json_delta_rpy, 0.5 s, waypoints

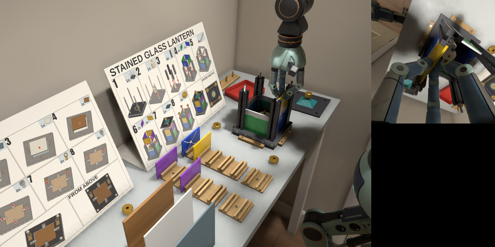R 285 -43 931, -4 0 -100, 99 -16 -4, 1, tips 0 -10 147, 5 5 146, -6 5 145. Base. Camera 158 774 1396, 39 -71 -58, -89 -46 -3

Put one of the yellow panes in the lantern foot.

{"arm": {"position": {"x": -0.1, "y": 0.0, "z": 0.0}, "grip": 0.11, "thumb": {"thumb_x": 0.0, "thumb_y": -7.4, "thumb_z": -0.3}, "index": {"index_x": 6.9, "index_y": 3.3, "index_z": 0.7}, "middle": {"middle_x": -6.9, "middle_y": 2.6, "middle_z": 0.4}}, "base": {"forward": 0.0, "left": 0.1, "turn_left": 0.0}}
